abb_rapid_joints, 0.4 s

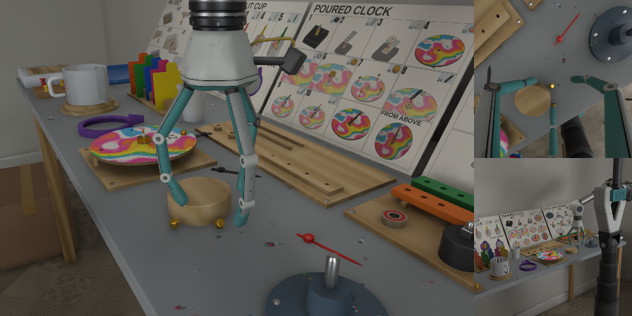R joints 94 47 -118 112 -98 66 46, 408 -160 48, 0 0 -100, -93 -36 0, 83, tips 0 -46 199, 43 25 200, -42 24 199. Torso joints 424. Camera 179 -519 284, 53 75 -39, 82 -58 0
MoveAbsJ [93.6,46.8,-118.1,111.8,-98.4,65.6,45.7], vmax, fine, tool0;
g_MoveTo 83.0;
Set_thumb [0.0,-45.9,199.4];
Set_index [43.1,24.7,199.6];
Set_middle [-41.6,24.2,199.4];
Set_torso [423.9];

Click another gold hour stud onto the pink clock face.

MoveAbsJ [93.0,46.4,-118.4,111.2,-98.8,65.0,40.0], vmax, fine, tool0;
g_MoveTo 45.6;
Set_thumb [0.0,-25.5,199.4];
Set_index [25.5,14.8,199.6];
Set_middle [-25.0,14.3,199.4];
